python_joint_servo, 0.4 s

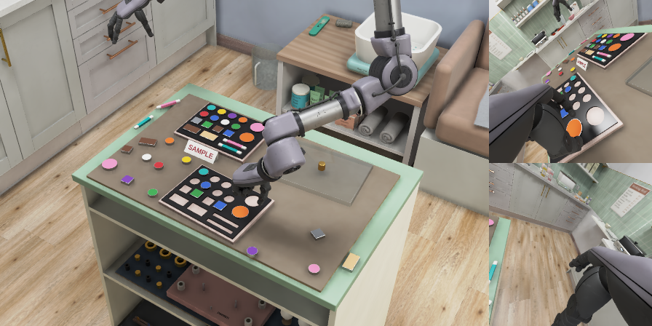R joints 10 9 89 9 -62 0, 544 -327 210, 0 0 -100, 100 0 0, 96, tips 15 -12 123, 26 105 124, 5 106 125, -16 106 122, -40 102 103. L joints -10 26 87 61 -59 -67, 357 356 82, 0 0 -100, -61 79 0, 21, tips 15 -21 124, 23 -71 125, 5 -43 74, -11 -40 66, -27 -37 59. Torso joints 693. Base. Camera 725 1492 1222, -22 -73 -65, -96 29 0
right.servo_j([0.179, 0.151, 1.552, 0.153, -1.085, -0.003])
right.gripper.move(0.096)
right.move_thumb(0.015, -0.012, 0.123)
right.move_index(0.026, 0.105, 0.124)
right.move_middle(0.005, 0.106, 0.125)
right.move_ring(-0.016, 0.106, 0.122)
right.move_little(-0.040, 0.102, 0.103)
left.servo_j([-0.166, 0.455, 1.512, 1.061, -1.022, -1.175])
left.gripper.move(0.021)
left.move_thumb(0.015, -0.021, 0.124)
left.move_index(0.023, -0.071, 0.125)
left.move_middle(0.005, -0.043, 0.074)
left.move_ring(-0.011, -0.040, 0.066)
left.move_little(-0.027, -0.037, 0.059)
torso.move(0.693)
base.move(0.000, 0.000, 0.000)

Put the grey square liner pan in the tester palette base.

right.servo_j([0.178, 0.150, 1.552, 0.151, -1.085, -0.003])
left.servo_j([-0.333, 0.683, 1.488, 1.410, -0.987, -1.469])
left.move_index(0.022, -0.071, 0.125)
